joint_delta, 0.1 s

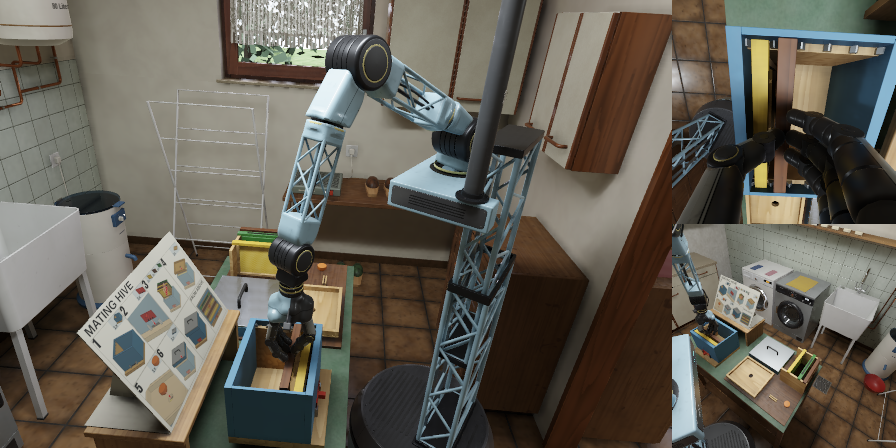R joints -72 59 5 101 -10 20 54, 214 634 224, -1 1 -100, 86 51 0, 0, tips 0 -11 175, 30 12 178, 0 12 178, -30 11 178. Torso joints 833. Camera -323 1296 1012, 48 -76 -45, -83 -56 6

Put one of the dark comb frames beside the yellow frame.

R495505496494500504503501t500518491i500490496m500492497r500489496
